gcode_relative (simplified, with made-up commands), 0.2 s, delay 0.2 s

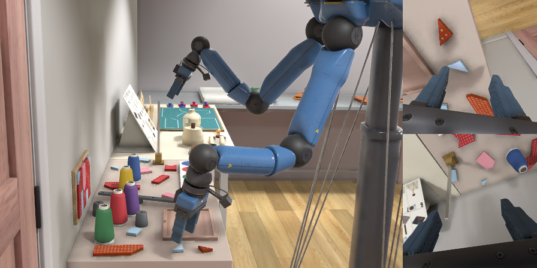R 642 -300 324, 48 -3 -88, 7 100 0, 94. L 504 485 70, 23 -9 -97, 36 93 0, 64. Base. Camera 361 1749 646, 8 -97 -23, -100 -8 2

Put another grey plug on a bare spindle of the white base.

T1 G91 G1 X-0.2 Y0.3 Z0.2
M100 (base) 8.9 -7.6 -2.9
